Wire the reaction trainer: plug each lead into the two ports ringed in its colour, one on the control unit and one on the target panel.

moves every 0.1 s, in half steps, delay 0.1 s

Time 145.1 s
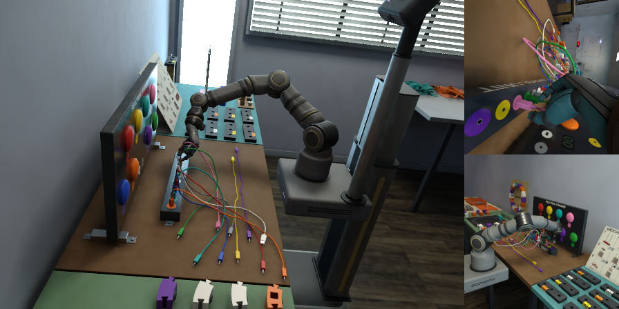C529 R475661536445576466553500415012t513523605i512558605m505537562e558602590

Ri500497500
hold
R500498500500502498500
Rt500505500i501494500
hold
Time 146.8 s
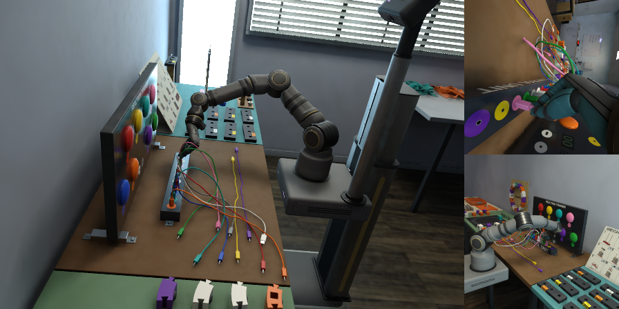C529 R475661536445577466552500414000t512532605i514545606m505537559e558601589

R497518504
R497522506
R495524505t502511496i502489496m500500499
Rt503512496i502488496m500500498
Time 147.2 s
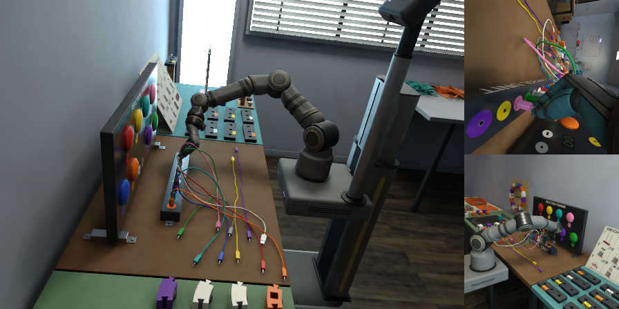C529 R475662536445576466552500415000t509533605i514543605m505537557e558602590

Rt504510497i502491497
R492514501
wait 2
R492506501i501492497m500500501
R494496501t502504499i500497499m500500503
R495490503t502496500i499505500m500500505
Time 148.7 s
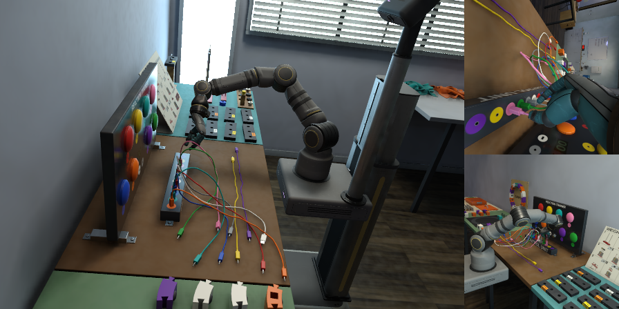C529 R482651541454585474558506419009t513525604i513555605m505537563e562592585

R543482520542478473500
R549496519542478473500
R552506518542480473500
R554514518541480475500
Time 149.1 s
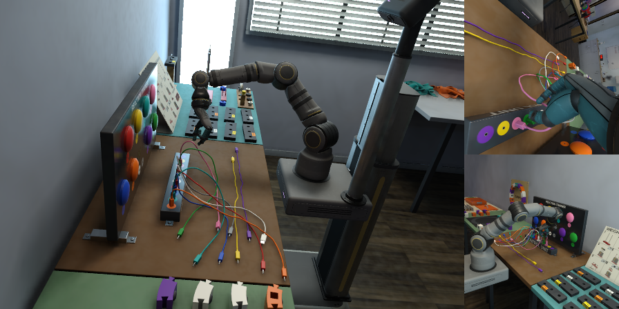C529 R489649544469594489568514428008t513525604i513554605m505537563e560589578

R556516518541480475500
R556518518540478473500
R558518519540478473500
R558520519540478473500
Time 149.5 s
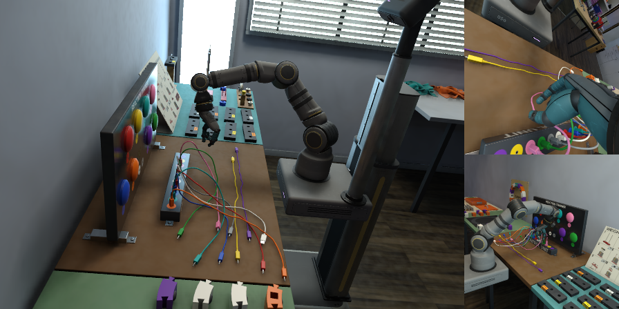C529 R498651548482598507578519440008t513525604i513554605m505537563e560588574

R558518519541480475500
R556518516541480475500
R556518516541478475500
R554522518542478473500
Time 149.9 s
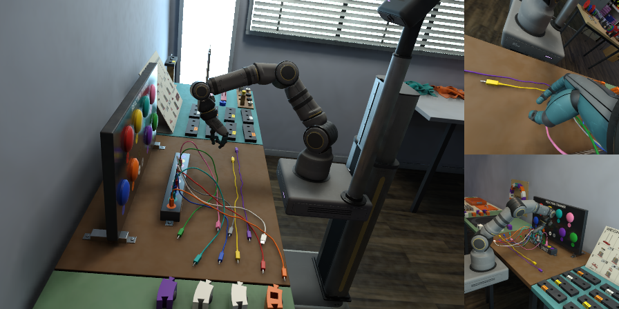C529 R508654551493596527587519454008t513525604i513554605m505537563e559586570

R552524518542478473500
R548530517542480473500
R542534516539480475500
R534540514540480473500
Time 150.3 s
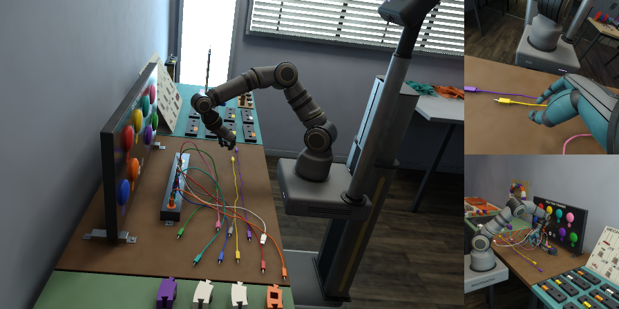C529 R516658554502588547594515468008t513525604i513554605m505537563e556587566

R528546513539478475500
R520552514541478475500
R514556513539478475500
R508550510534482480500
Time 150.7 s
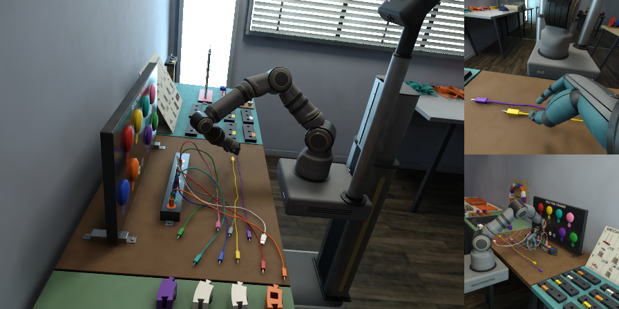C529 R521665557507575565598507481008t513525604i513554605m505537563e550593562

R503542507525486484500
R501526504516492491500
hold
hold
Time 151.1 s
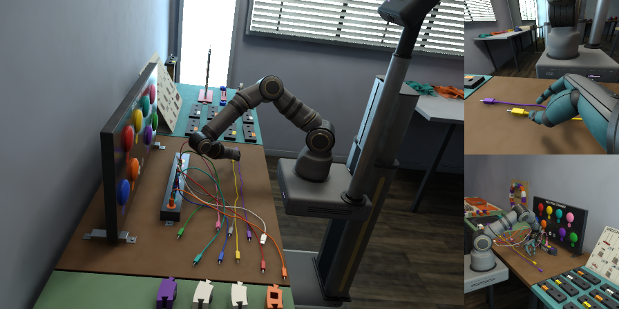C529 R521671558508565576599501489008t513525604i513554605m505537563e545599559

hold
hold
R507514518500492500500
R514528533500486500500
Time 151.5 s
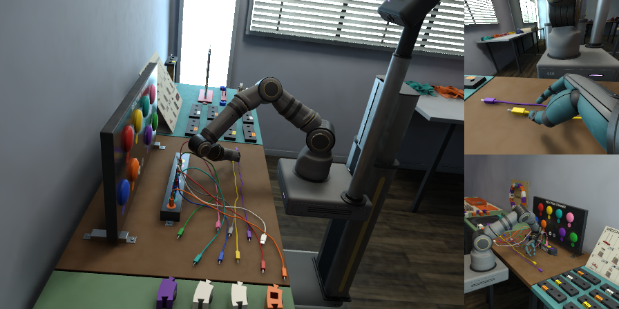C529 R521671559508564576599500490008t513525604i513554605m505537563e545599559

R516538544500484500500
R514538545500486500500
R509534540
R506528534
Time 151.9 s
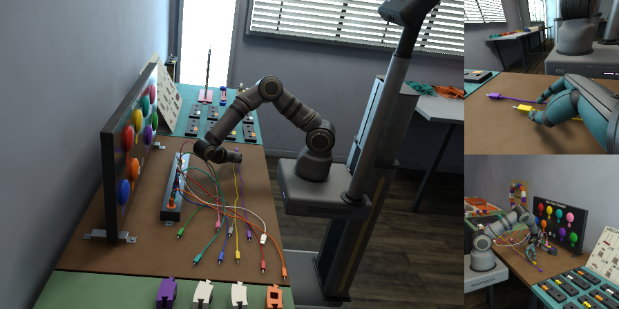C529 R523677565502564577600500497008t513525604i513554605m505537563e546599561

R502518523
hold
R499504506
Rt500502500i500498500
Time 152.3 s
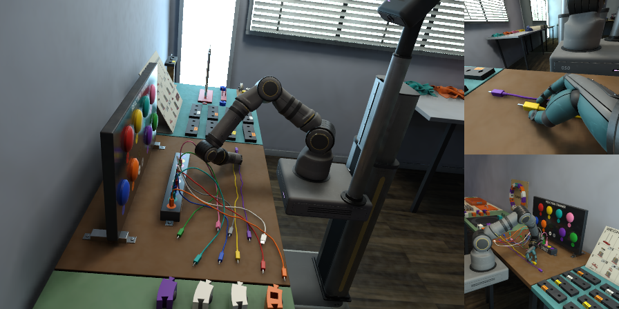C529 R524679568501564577600500498008t513525604i513554605m505537563e545599562

Rt499504500i500496500
hold
R500500502t499504500i500495500
Rt499504500i500495500
Rt499502500i500496500
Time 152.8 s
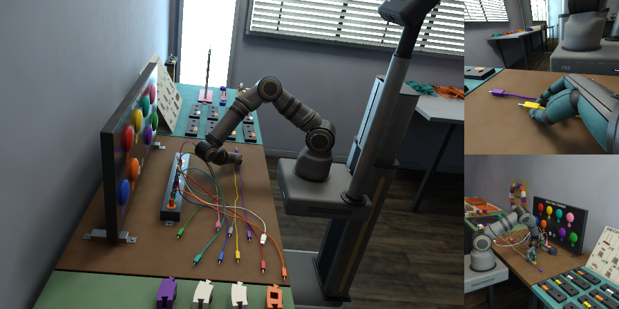C529 R524679568501564577600500498003t513528605i513550606m505537563e545599563

Rt500504498i501496498m500500499
Rt500509497i501492497m500500497
Rt501512495i502489495
Rt500508498i501493498m500500497
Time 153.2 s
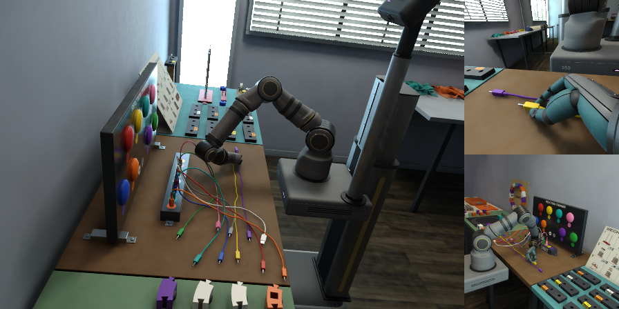C529 R524679568501564577600500498001t514529604i513549605m505537560e545600563

Rt500504499i501496499m500500497
hold
Rm500500497
hold
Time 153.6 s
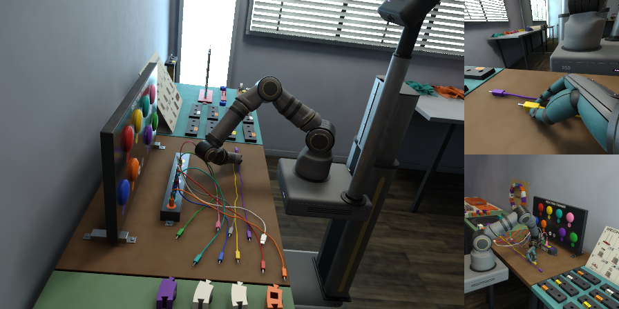C529 R524679568501564577600500498002t514529604i514550605m505537557e545600563

hold
R496476497
R493450493498500500500
R488434490489506506500
R481432490477512512500
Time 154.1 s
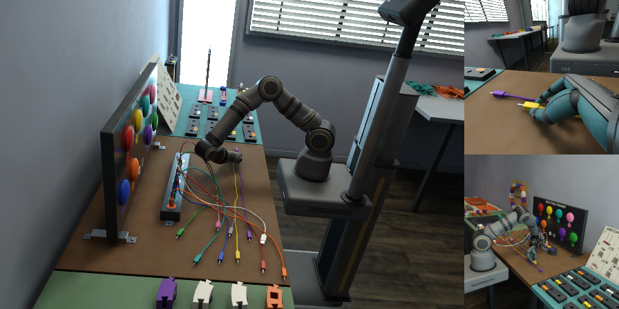C529 R523675568501564576600500498002t513529604i514550605m505537556e547596562

R473436491468518517500
R467440492462522519500
R461444491460524521500
R459448490458524521500
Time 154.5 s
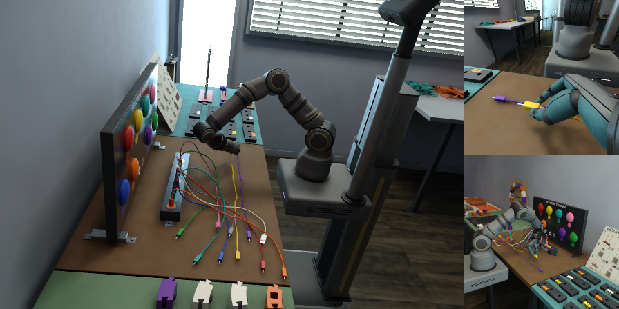C529 R519666566502576565599508488002t513529604i514550605m505537556e553590565

R455454488460524521500
R454458487460524521500
R452464485459524523500
R450468485457524523500
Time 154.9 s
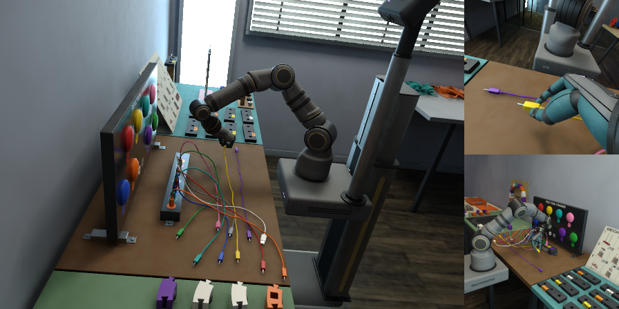C529 R512659563500589546595515473002t513529604i514550605m505537556e556588569

R448474482457524523500
R445478480457524523500
R443482479457524523500
R443484479457524523500
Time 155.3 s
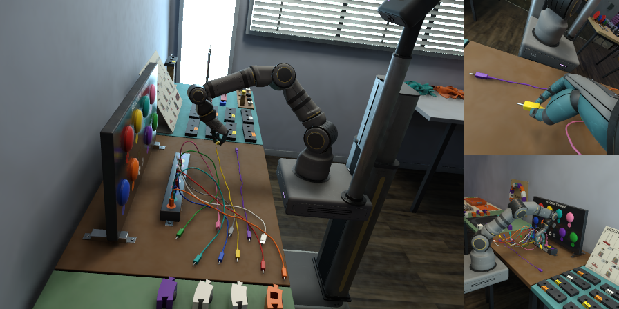C529 R504656559493596526589518457002t513529604i514550605m505537556e557589572

R443484479459524523500
R443486479459526523500
R443486479459524523500
R443488479457524523500
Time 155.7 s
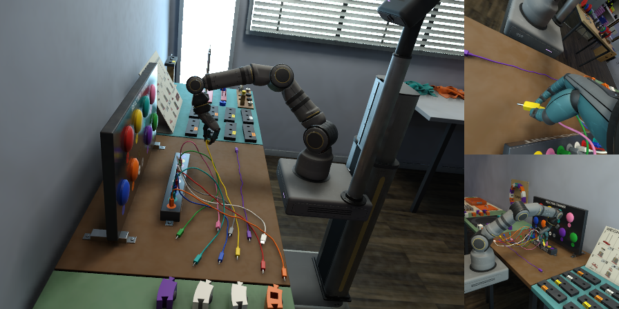C529 R495653555484598506580517442002t513529604i514550605m505537556e556592576

R443488479457524523500
R445488480457524523500
R445490478457524523500t502504499m500500499
R449496478457524523500
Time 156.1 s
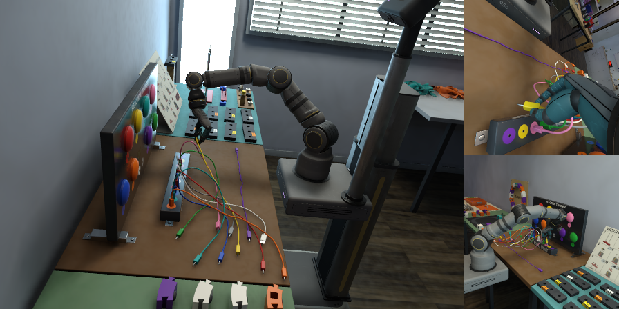C529 R486652551471595486570511429002t513529604i514550605m505537556e556595581

R453508479457524523500
R461522481458524521500t501506498i500494498
R466536484460524521500t501505498i500495498
R474544485462522519500t501504499
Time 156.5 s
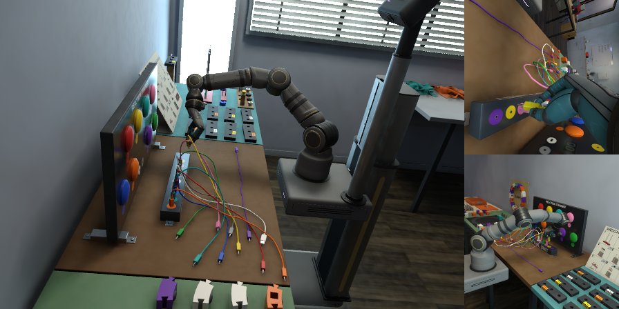C529 R478653547458586470559501420002t514529604i513550605m505537555e557599587

R483548491471518515500
R491544494482512511500
R494532497i501496499
hold
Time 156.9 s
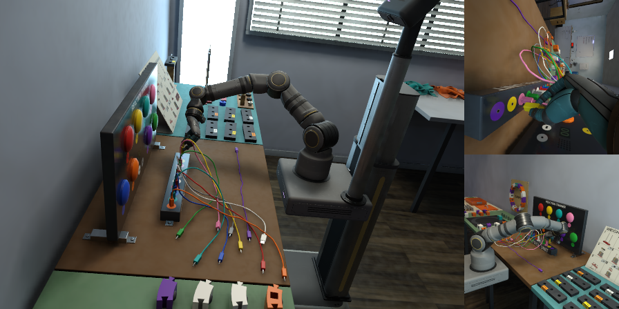C529 R475660545449577462552493415002t514528604i513549605m505537555e558603592

hold
hold
hold
R500498500501500492500
R500498500503500484500
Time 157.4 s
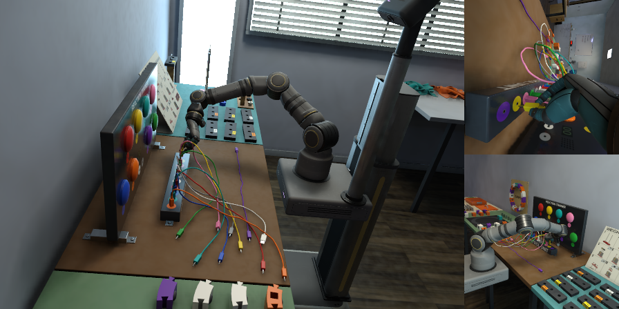C529 R475661545448576462551493415002t514529604i514550605m505537555e558604592

R500498500504500480500
R498500500504500480500
R497504495503500484500t499505499i500495499
R495508493
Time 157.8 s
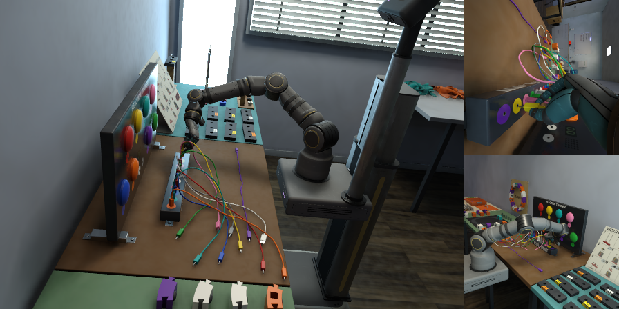C529 R475661545455582463551489414002t514529604i514550605m505537555e555605589

R497510493
R499510496
hold
hold
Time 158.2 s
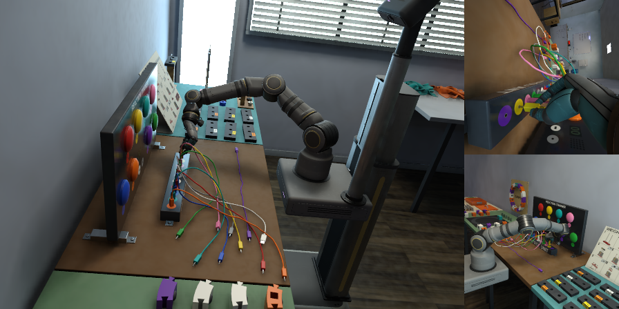C529 R474663544458583464550488414002t512529604i513550606m505537555e554606589

hold
R500504500507500505500t502507498i502491497
R500508502514500511500t503515495i503484494
R500512502524500515500t504523489i505476488
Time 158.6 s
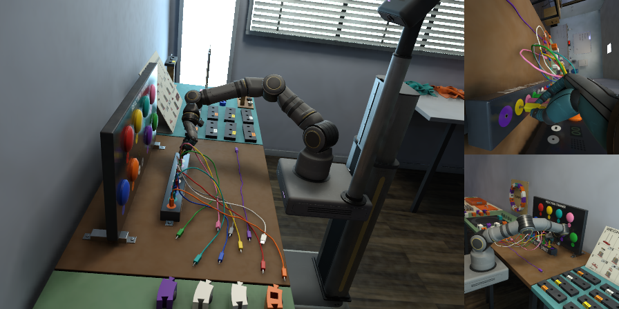C529 R475663544457583465550490414001t512529604i513549605m505537555e555605588

R500516502526500515500t505528485i506472484m500501499
R500518502524500513500t505530483i506469481m500501498
R497520504519500510500t505529484
R495518505
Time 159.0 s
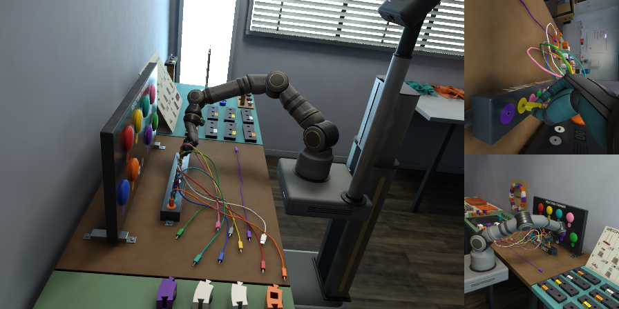C529 R475664544451583475551504414000t513531603i513549605m505538554e556600587

R495520507i507470482m500500499
R495520507
R497520506502500500500
hold
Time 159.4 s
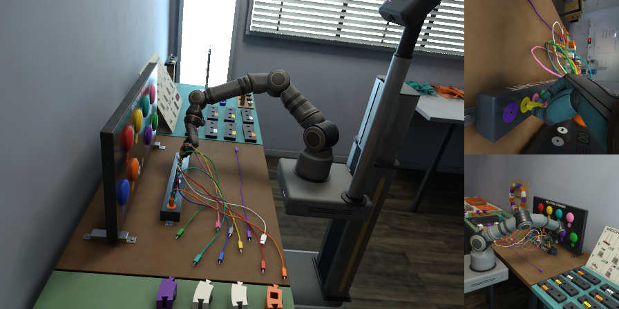C529 R475665544449583477551508414000t512532603i513550605m505538553e556600587

hold
hold
R495518507t506529484i507467480
R495520507t507529483
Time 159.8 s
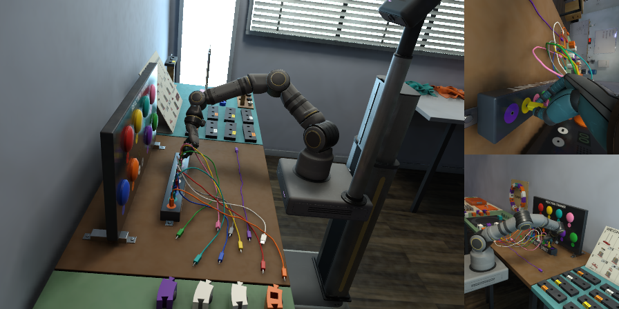C529 R475666544449583477551508414000t510533603i513550605m505538553e556600587

Rt507530483
R493520507
Ri507466479
hold
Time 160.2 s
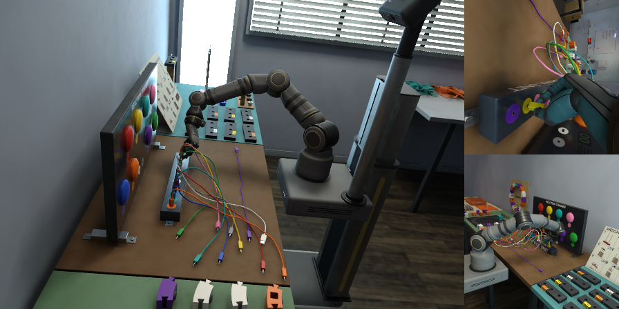C529 R475666545449583477551508414000t508533602i513550605m505538553e556600587

hold
R493508507t508527486i506468482
R495502505t506518492i504478490
R495500503t502506498i501492498
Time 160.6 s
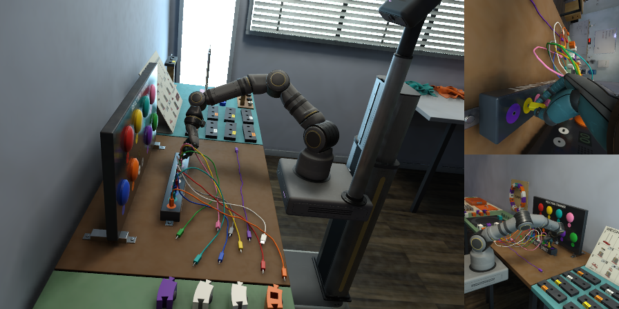C529 R475666545449583477551507414000t508533602i513550605m505538553e556600587

R498498502t500499500i499500500
R498490500493500505500i500501500
R500478500484498507500t500499500
R500470500478496508500t500498500i500501500
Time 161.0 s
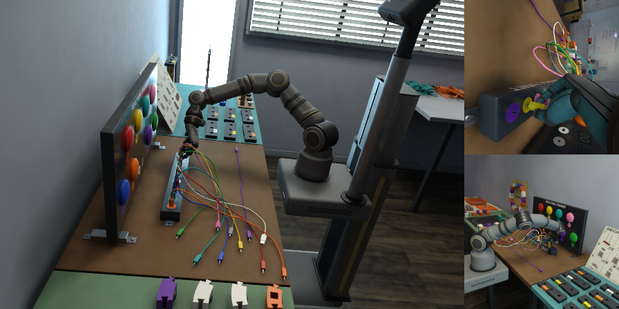C529 R474665545449582476551507414002t508531603i513553606m505538553e557600588

R502468500478496508500t500496499i500503499
R502476500484498507500
Rt500497500m500500501
Rt502497501i500501500m500499504
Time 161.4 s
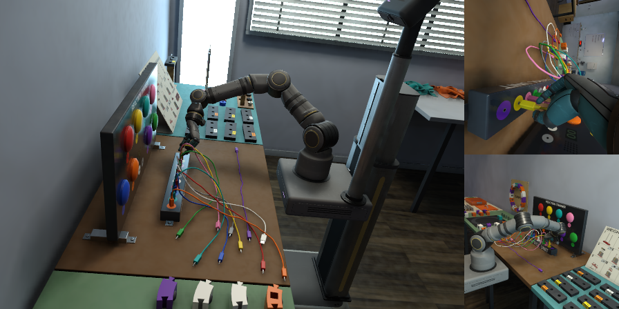C529 R475661544446577467552500415007t508528602i513556605m505538553e559601591

Rt503497502i500499500m500498506
Rt504498502m500499506
Rt503498501m500498504
Rm500499503
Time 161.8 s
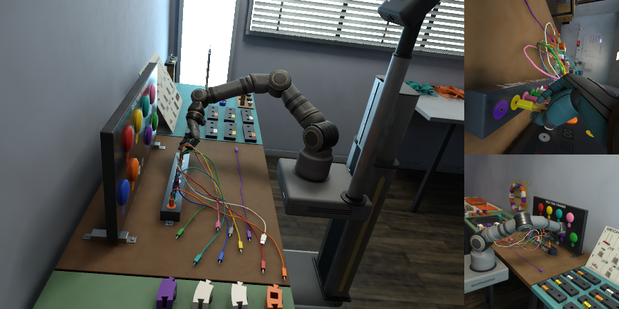C529 R475660544445577467552500415009t511524604i513555605m506536559e559601591

R498500500m500500502
R498498498t501502500i500498500m500502502
Rt500504500i500496500
hold
Rt500503500i500496500
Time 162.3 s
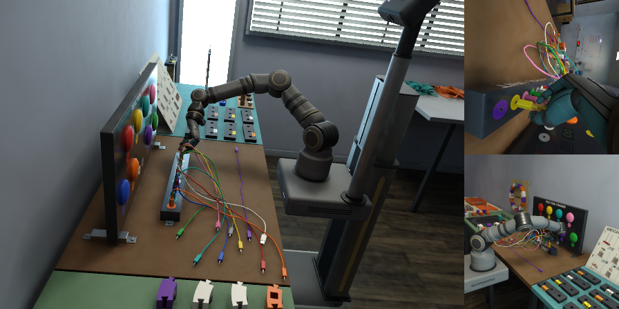C529 R474660544445577467552500415006t513526604i513553605m506537562e559601591

Rt500503500i500496500
Rt500503500i500496500
Rt500503500i500496500
Rt500503500i500495500
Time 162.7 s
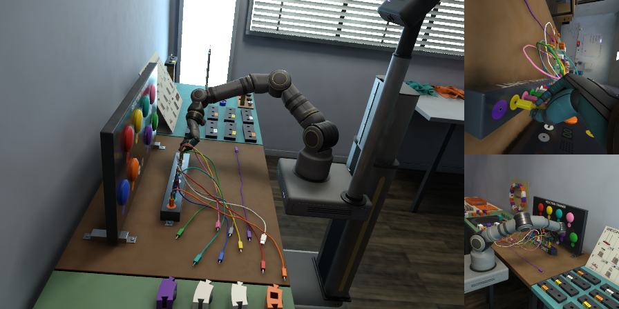C529 R474660544445577467552500415001t513529604i513549605m506537562e559601591

Rt500503500i501495500
Rt500503500i500498500
Rt500501500i500497499
Rt500506498i501492497m500500499
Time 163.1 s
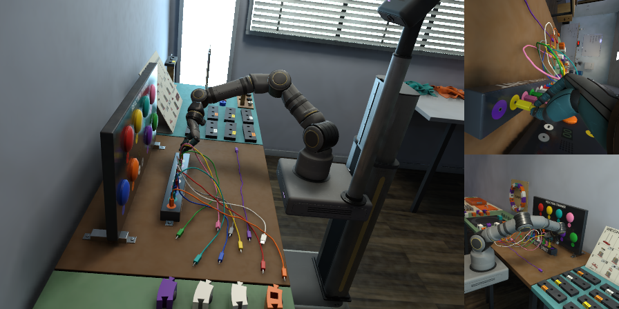C529 R474660544445577467552500415000t513531605i513546606m506537562e559601591

Rt501510497i502488496m500500497
Rt501511496i502487495
Rm500500497
R498506502m500500497
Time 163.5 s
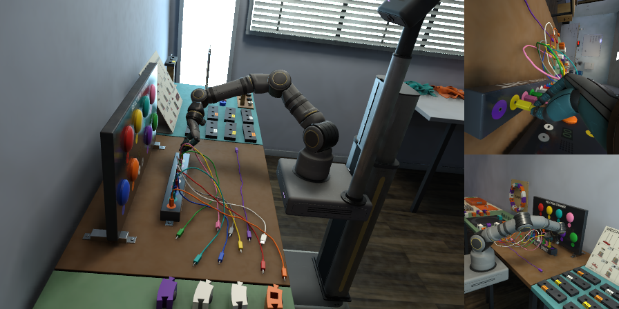C529 R474660544445577467552500415000t513531604i514545606m506537559e559601591

R497512504
R499518504m500500497
R499522506
R499526506
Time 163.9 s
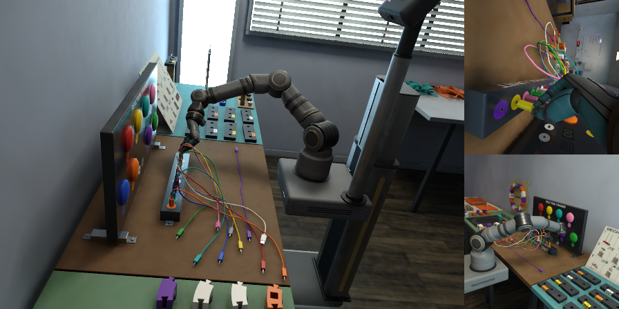C529 R475661544445576466552500415000t511533604i514543605m506537556e559602591

R497526506t502505499i501494498m500500498
hold
Rm500500501
hold
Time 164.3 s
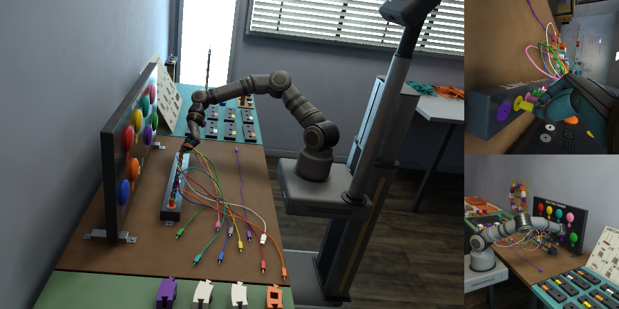C529 R475662545445576466552500415000t511534604i514544605m506537554e559602592

hold
R495524503
R499524506
hold
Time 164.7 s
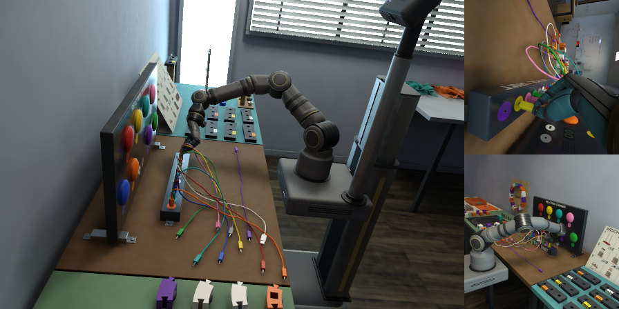C529 R475663545445576466552500415000t511534604i514544605m506537556e559603592

hold
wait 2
R495508503t502503499i501494498m500500501
R495500503t501498500i500500499m500499503
R497492504t501493501i499507500m500500505
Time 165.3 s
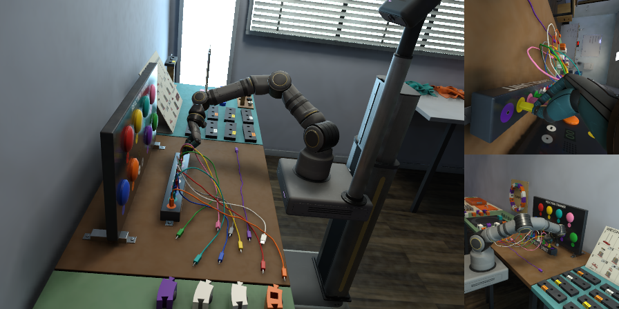C529 R475663545445576466552500415000t512534604i514545606m506537556e559602592

R501484504t501491501i499509500m500500505
R514466511t500492501i499509500m500500502
R529450518502498498500m500500502
R536442523512492492500t500498500i500502500
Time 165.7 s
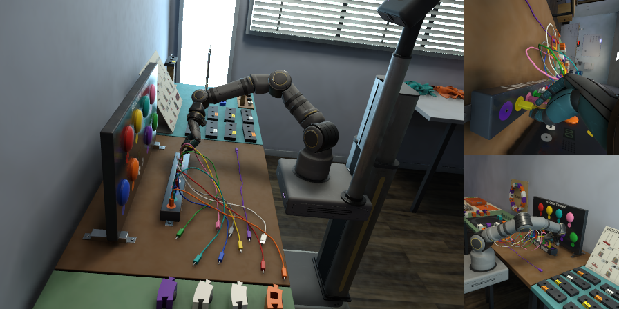C529 R476660546445577467552500415007t513526605i513553605m506537561e561600592

R538442523523486486500
R538448523532480481500
R540454524539478479500
R544468526540478479500
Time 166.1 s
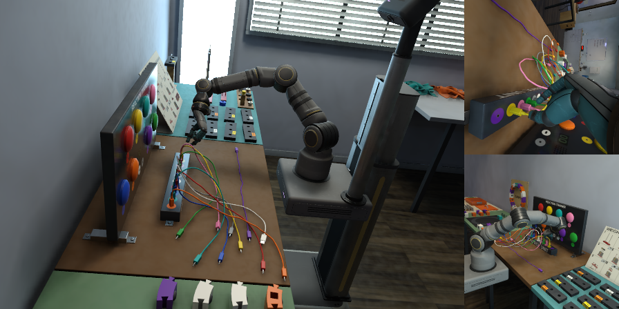C529 R482651550453583472558506419008t513525605i513554605m506537562e564593588

R548480529541478477500
R551496532541478477500
R553504532539478477500
R555510533539478477500
